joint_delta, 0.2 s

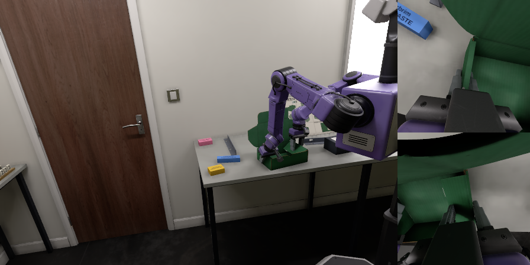R joints 94 23 61 96 -70 -70 106, 470 -50 63, 2 5 -100, -26 -97 -6, 44. L joints 117 -3 9 105 -1 23 -19, 538 153 25, 51 -13 -85, -24 -97 0, 14. Torso joints 822. Base. Camera -369 1048 695, 83 -44 -35, -50 -86 -10

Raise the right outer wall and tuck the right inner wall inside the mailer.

R480476490467499481504486 L475507501487481529494498 T499 B500500500
